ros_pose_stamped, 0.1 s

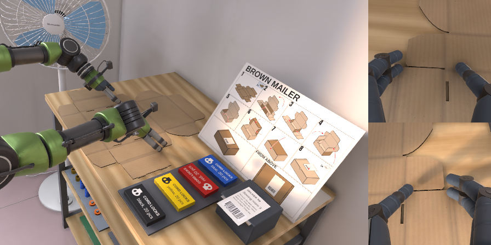R 685 -97 803, 66 -5 -75, -6 -100 2, 50, tips 0 -34 145, 12 33 147, -12 34 147. L 710 192 803, 67 -6 -74, -11 -99 -2, 80, tips 0 49 146, 12 -48 147, -12 -49 146. Base. Camera 146 -711 1433, 61 57 -56, 74 -65 15
right_pose: {position: {x: 0.6847, y: -0.0970, z: 0.8035}, orientation: {x: 0.934, y: -0.022, z: 0.355, w: 0.020}}
right_gripper: {position: 0.0501}
right_thumb: {thumb_x: 0.0000, thumb_y: -0.0340, thumb_z: 0.1455}
right_index: {index_x: 0.0115, index_y: 0.0328, index_z: 0.1467}
right_middle: {middle_x: -0.0115, middle_y: 0.0337, middle_z: 0.1466}
left_pose: {position: {x: 0.7097, y: 0.1918, z: 0.8025}, orientation: {x: 0.931, y: -0.057, z: 0.359, w: 0.009}}
left_gripper: {position: 0.0802}
left_thumb: {thumb_x: 0.0000, thumb_y: 0.0490, thumb_z: 0.1458}
left_index: {index_x: 0.0115, index_y: -0.0479, index_z: 0.1466}
left_middle: {middle_x: -0.0115, middle_y: -0.0487, middle_z: 0.1465}
base: {forward: 0.0000, left: 0.0000, turn_left: 0.000}

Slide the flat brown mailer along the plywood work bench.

right_pose: {position: {x: 0.6414, y: -0.0943, z: 0.8028}, orientation: {x: 0.934, y: -0.023, z: 0.355, w: 0.020}}
right_gripper: {position: 0.0506}
right_thumb: {thumb_x: 0.0000, thumb_y: -0.0350, thumb_z: 0.1455}
right_index: {index_x: 0.0115, index_y: 0.0331, index_z: 0.1467}
right_middle: {middle_x: -0.0115, middle_y: 0.0331, middle_z: 0.1467}
left_pose: {position: {x: 0.6664, y: 0.1945, z: 0.8018}, orientation: {x: 0.932, y: -0.057, z: 0.359, w: 0.010}}
left_gripper: {position: 0.0806}
left_thumb: {thumb_x: 0.0000, thumb_y: 0.0492, thumb_z: 0.1458}
left_index: {index_x: 0.0115, index_y: -0.0482, index_z: 0.1466}
left_middle: {middle_x: -0.0115, middle_y: -0.0482, middle_z: 0.1466}
